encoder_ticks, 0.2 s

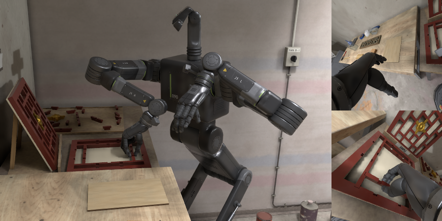R joints 101 6 -114 122 70 -101 157, 339 -36 874, 0 -1 -100, 78 -63 1, 7, tips 15 34 125, 24 56 125, 6 57 125, -10 43 56, -22 42 51. L joints 77 69 -38 142 80 -104 64, 338 255 1081, 0 0 -100, -100 0 0, 96, tips 15 12 123, 21 -106 124, 4 -106 125, -13 -107 122, -28 -104 102. Torso joints 276. Base. Camera 1239 1021 1497, -69 -66 -30, -70 72 2
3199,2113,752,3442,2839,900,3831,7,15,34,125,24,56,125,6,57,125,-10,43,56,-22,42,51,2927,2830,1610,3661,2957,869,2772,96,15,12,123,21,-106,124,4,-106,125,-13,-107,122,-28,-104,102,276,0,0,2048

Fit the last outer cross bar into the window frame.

3197,2112,750,3441,2839,901,3831,7,15,33,124,24,56,125,6,57,125,-11,43,55,-21,41,51,2927,2830,1611,3661,2957,869,2772,96,15,12,123,21,-106,124,4,-106,125,-13,-107,122,-28,-104,102,276,0,0,2048
